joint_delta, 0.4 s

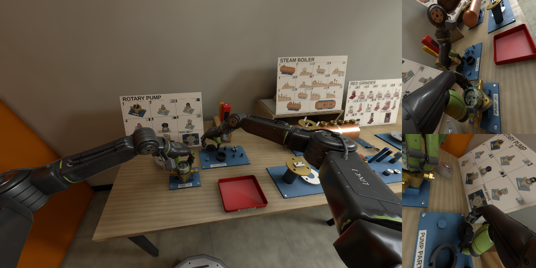R joints 79 36 -91 73 97 -45 -24, 598 -134 45, 1 -1 -100, 58 82 0, 57, tips 16 11 124, 23 82 125, 7 83 125, -10 40 66, -21 40 59. L joints 72 34 -77 108 66 -61 16, 458 14 95, 0 0 -100, -54 84 0, 45, tips 15 -15 124, 24 -75 125, 6 -75 125, -10 -41 58, -21 -39 53. Torso joints 363. Base. Head -8 40. Camera 108 -12 561, 75 -10 -65, -14 -99 0

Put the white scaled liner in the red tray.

R553545484588428489672490t499504500i500495500m500495500r500500499l501499501 L535498523508538465504485t501487498i499507499m500506499r499499499l500499499 B500500500
